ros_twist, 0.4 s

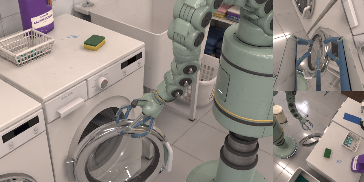R 493 33 720, 54 -24 -80, -47 -88 -5, 69, tips 0 -40 191, 38 -12 192, 24 33 192, -24 33 192, -39 -13 191. Camera 574 1117 1618, -9 -82 -56, -100 10 1

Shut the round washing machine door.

twist: {linear: {x: -0.201, y: -0.017, z: -0.095}, angular: {x: -0.03, y: 0.12, z: 0.05}}
gripper: {position: 0.069}
thumb: {thumb_x: 0.000, thumb_y: 0.000, thumb_z: 0.000}
index: {index_x: 0.000, index_y: 0.000, index_z: 0.000}
middle: {middle_x: 0.000, middle_y: 0.000, middle_z: 0.000}
ring: {ring_x: 0.000, ring_y: 0.000, ring_z: 0.000}
little: {little_x: 0.000, little_y: 0.000, little_z: 0.000}
